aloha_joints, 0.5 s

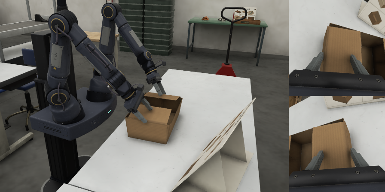R joints -45 24 -35 123 51 8 141, 475 -78 129, 54 31 -78, 9 -95 -31, 74. L joints -57 20 -65 130 75 14 114, 450 188 127, 58 -20 -79, 9 -95 31, 74. Torso joints 443. Base. Camera 879 -1022 684, -37 83 -41, 91 41 1
[-0.997, 0.346, -1.137, 2.270, 1.305, 0.249, 1.990, 0.67, -0.791, 0.422, -0.614, 2.143, 0.898, 0.132, 2.468, 0.68, 0.443, 0.000, 0.000, 0.000]

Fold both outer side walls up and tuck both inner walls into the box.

[-1.137, 0.648, -1.265, 2.198, 1.049, 0.336, 2.335, 0.67, -1.130, 0.705, -0.975, 2.053, 0.760, 0.302, 2.701, 0.68, 0.443, 0.000, 0.000, 0.000]
